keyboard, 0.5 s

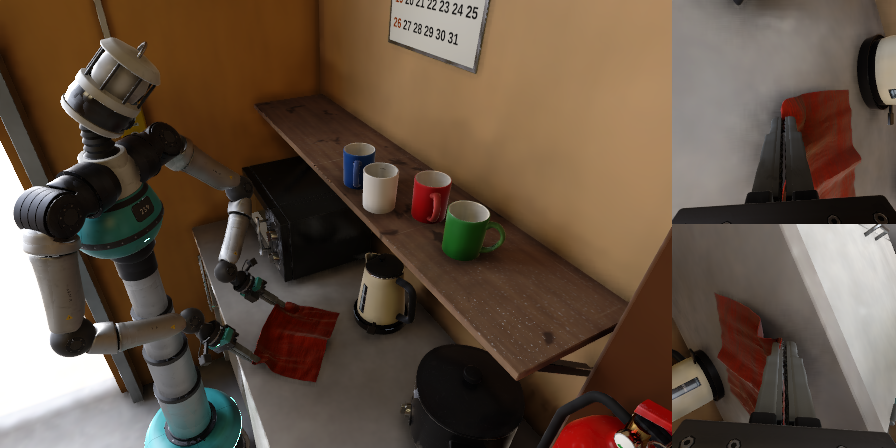R -234 1026 786, 66 75 2, -74 65 18, 2. L -183 1022 1005, 67 74 12, 74 -64 -19, 2. Camera 1055, 0 57 82, 100 0 0

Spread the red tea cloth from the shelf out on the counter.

R> a1 w2 z24 L> r1 w1 e1 z24
